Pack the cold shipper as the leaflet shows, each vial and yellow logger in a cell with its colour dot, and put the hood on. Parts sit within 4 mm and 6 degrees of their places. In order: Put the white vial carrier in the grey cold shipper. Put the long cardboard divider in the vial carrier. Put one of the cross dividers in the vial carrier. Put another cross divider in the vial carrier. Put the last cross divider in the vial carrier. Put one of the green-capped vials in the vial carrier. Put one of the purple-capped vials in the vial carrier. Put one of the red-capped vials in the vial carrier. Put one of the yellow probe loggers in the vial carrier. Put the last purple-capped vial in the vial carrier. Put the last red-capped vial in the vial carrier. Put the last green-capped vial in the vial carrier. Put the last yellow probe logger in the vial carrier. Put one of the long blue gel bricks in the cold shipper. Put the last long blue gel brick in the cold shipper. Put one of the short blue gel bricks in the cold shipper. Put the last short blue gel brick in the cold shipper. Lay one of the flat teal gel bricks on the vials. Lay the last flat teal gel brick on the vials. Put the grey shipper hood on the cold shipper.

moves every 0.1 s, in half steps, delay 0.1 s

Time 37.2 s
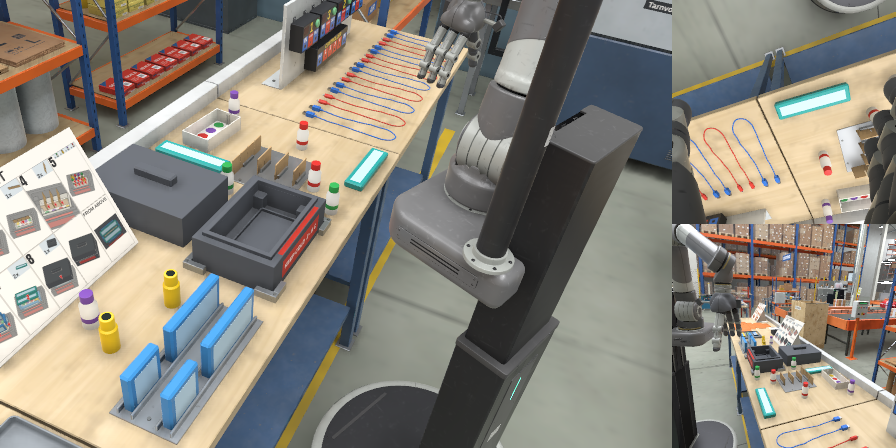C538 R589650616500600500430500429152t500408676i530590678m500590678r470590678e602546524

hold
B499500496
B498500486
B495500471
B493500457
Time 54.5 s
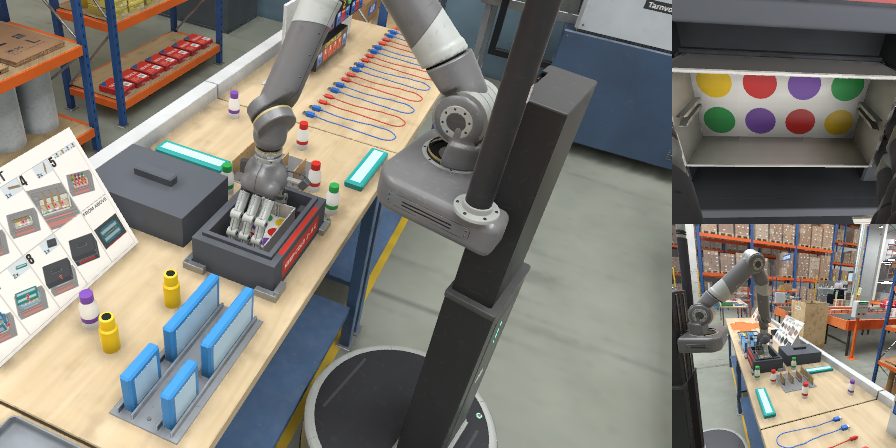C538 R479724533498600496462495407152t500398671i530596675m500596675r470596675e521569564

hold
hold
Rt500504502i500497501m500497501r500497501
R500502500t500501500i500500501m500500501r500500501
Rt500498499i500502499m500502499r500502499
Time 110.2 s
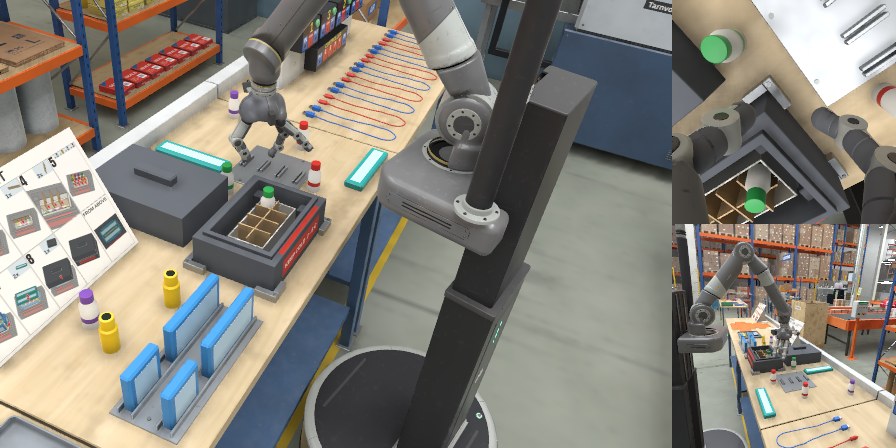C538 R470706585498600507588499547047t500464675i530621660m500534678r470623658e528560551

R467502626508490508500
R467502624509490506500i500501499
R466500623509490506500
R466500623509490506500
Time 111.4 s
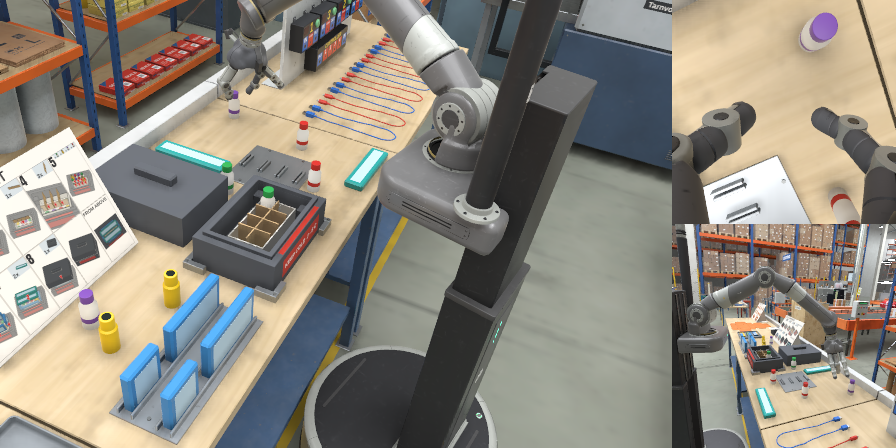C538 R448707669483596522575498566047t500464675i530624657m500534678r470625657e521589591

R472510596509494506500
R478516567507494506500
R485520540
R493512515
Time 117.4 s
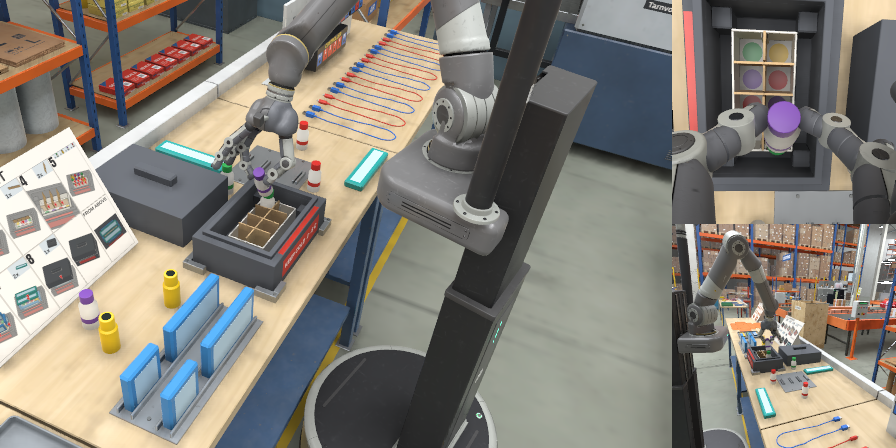C538 R475693539483594470408496539020t500476675i530595676m500519677r470595676e552556574

R499486496
R498482498
R498478498
R500478498
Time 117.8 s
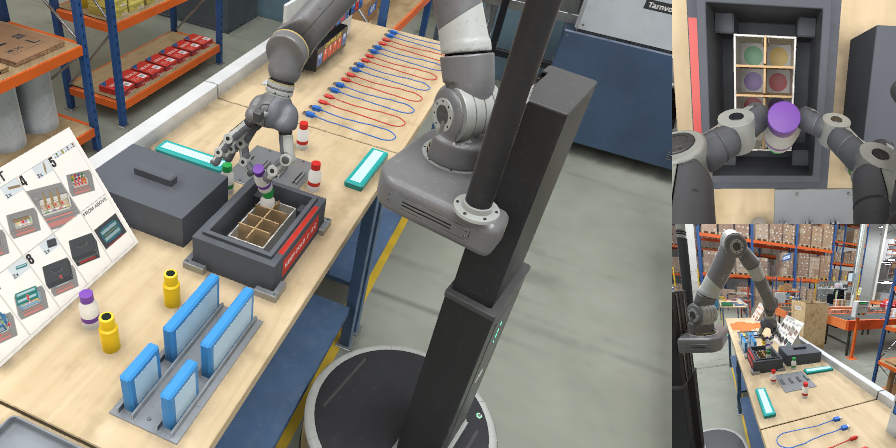C538 R475690538483594470408496539020t500476675i530595676m500519677r470595676e554555573

R500482500
R500490502
hold
hold
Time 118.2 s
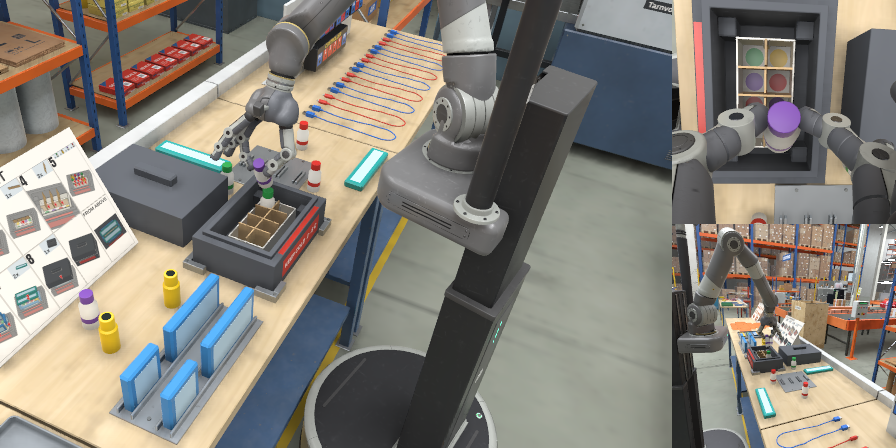C538 R475687538483594470408496540020t500476675i530595676m500519677r470595676e556553571

hold
R502500502491498502500
R503502505484498507500
R502504509479500510500e523536577
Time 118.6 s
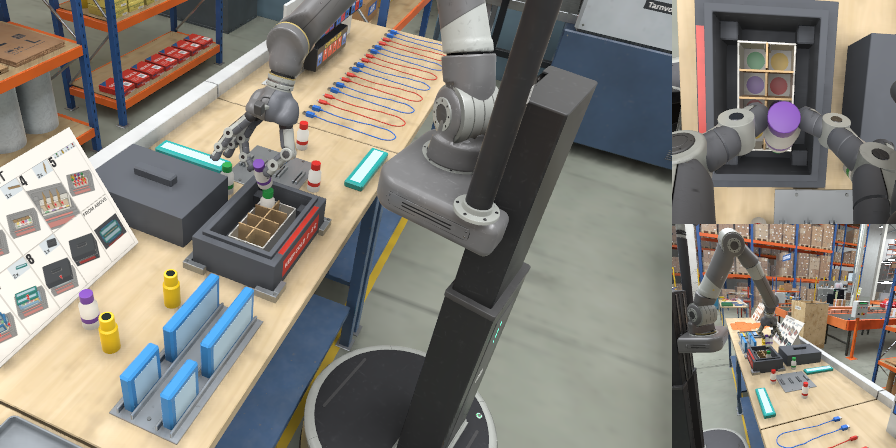C538 R475687538482592466408497539020t500476675i530595676m500519677r470595676e557554573

R503506507475498509500e528548591
R505506507473498510500
R503508507473498510500
R505508507475498511500
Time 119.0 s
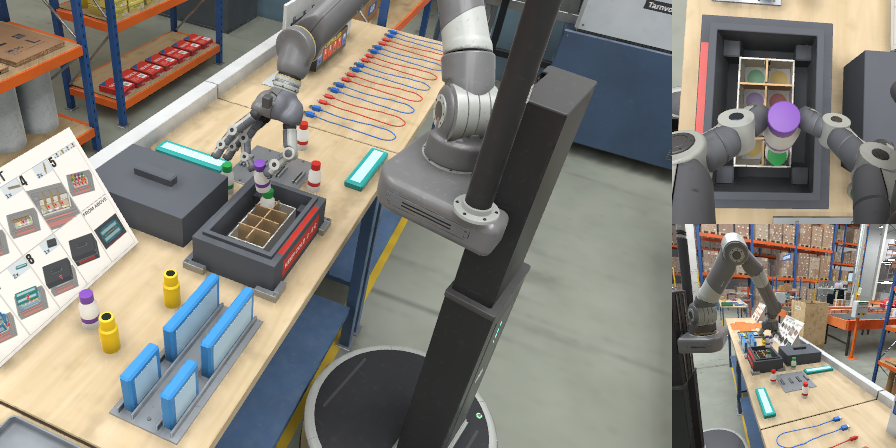C538 R475689539476582448408497538020t500476675i530595676m500519677r470595676e564567596

R503510507475500511500
R503514507475500511500
R503520507475498509500
R503530505484498507500
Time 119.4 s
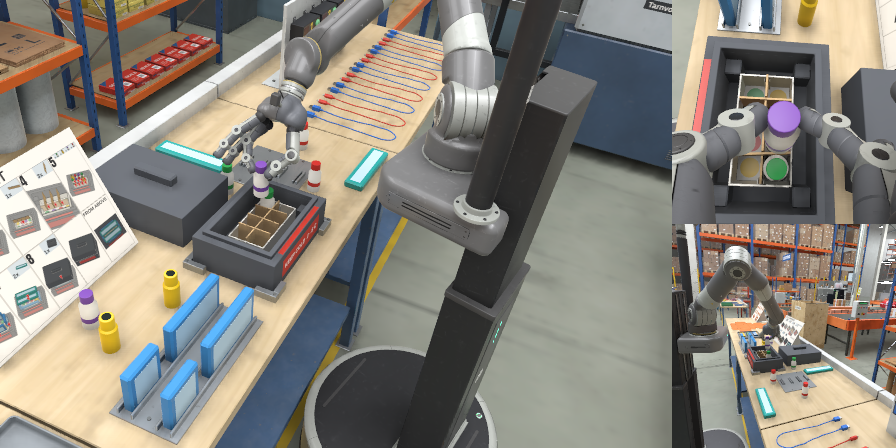C538 R476691540471570435408497538020t500476675i530595676m500519677r470595676e570580609

R502540500
R500536498
R500528498
R500514502
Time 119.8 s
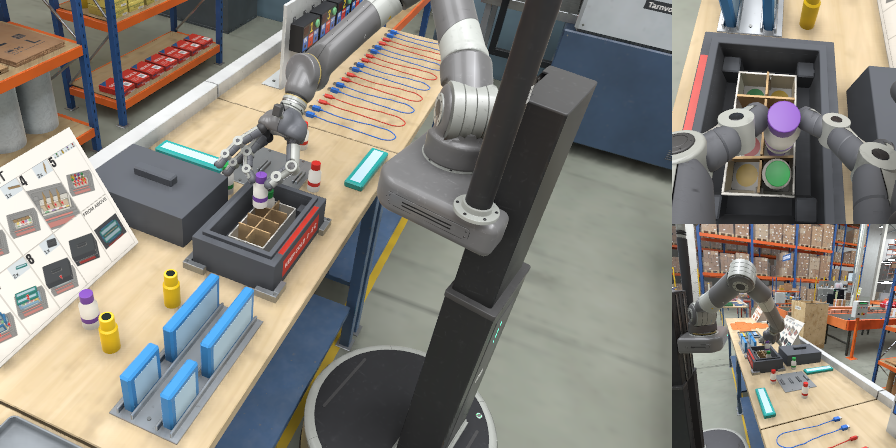C538 R476698541470566431407497537020t500476675i530595676m500519677r470595676e570591616

hold
hold
hold
hold
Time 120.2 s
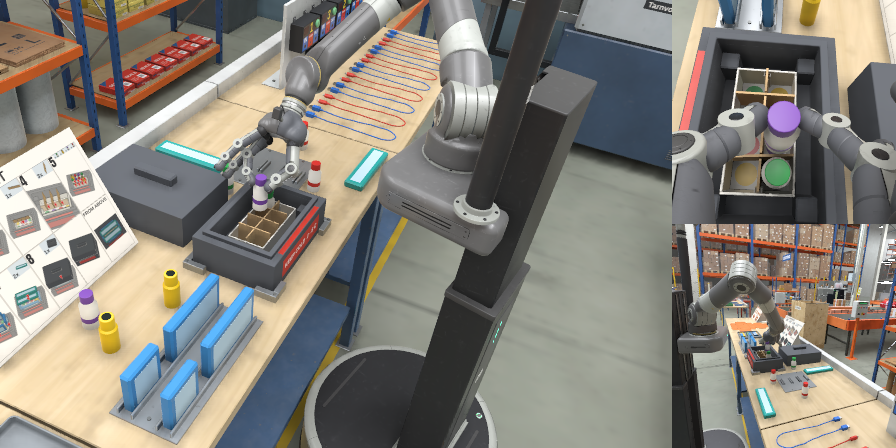C538 R476700541470566431407497538020t500476675i530595676m500519677r470595676e569592617

R500500500498500500500
R502502502493500503500
R503502505491500504500
R503502507488500506500
R503504507486500507500
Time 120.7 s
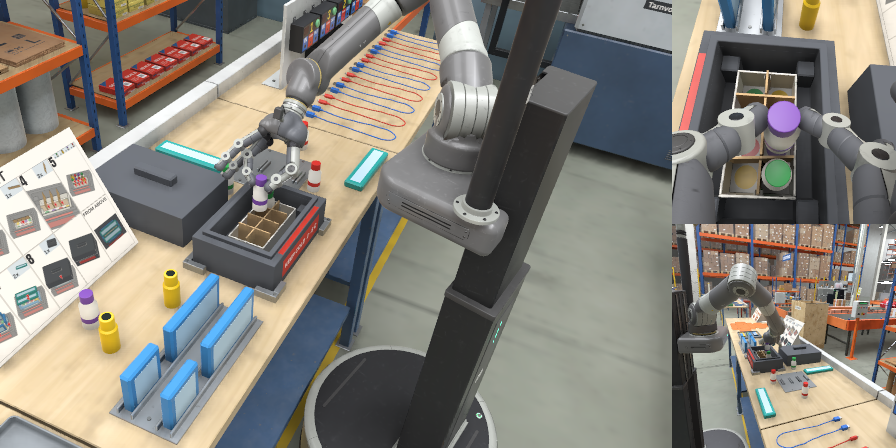C538 R476700541469563429407497538020t500476675i530595676m500519677r470595676e571596619

R503504505487500505500
R503504505489500504500
R502506502493500503500
R500510502
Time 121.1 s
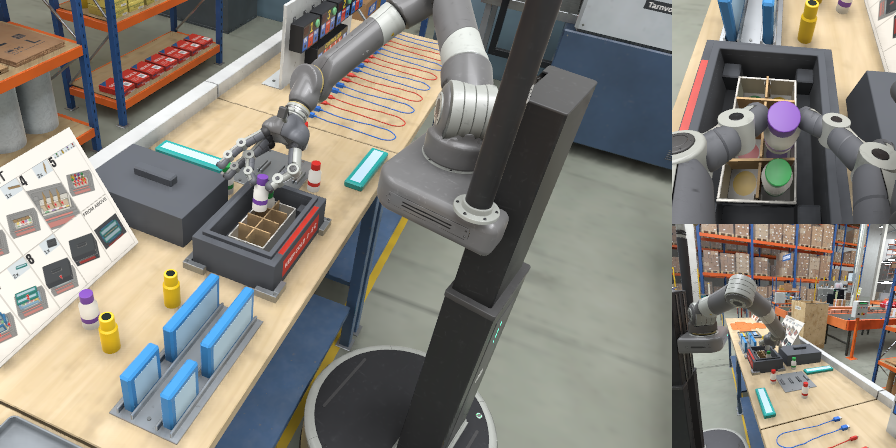C538 R477700542466554423408497538020t500476675i530595676m500519677r470595676e576606624

R500512500
R500510500
R502504502
hold
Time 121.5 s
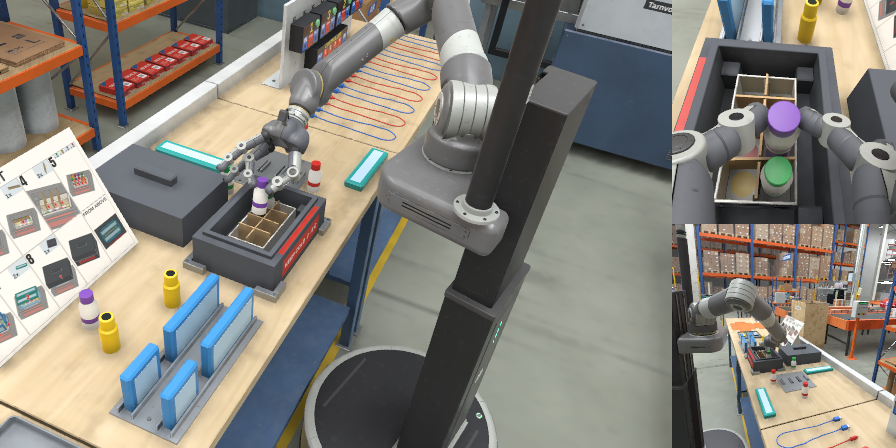C538 R477703542466553423408497538020t500476675i530595676m500519677r470595676e576609625

R502500502
R502504502
R502508502t500509497m500489497
R500508500502500498500
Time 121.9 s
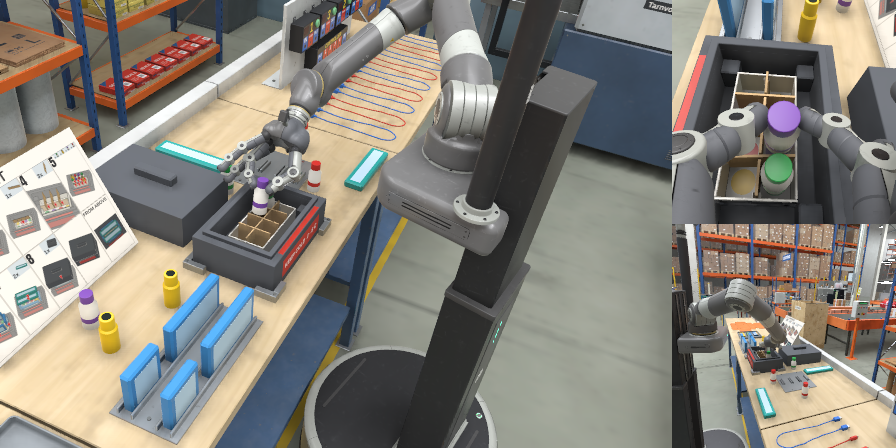C538 R477703543466554423408497538020t500476675i530595676m500519677r470595676e576609625

R497506495507500497500
R496506491511500496500
R496506491511500496500
R497506493511500496500
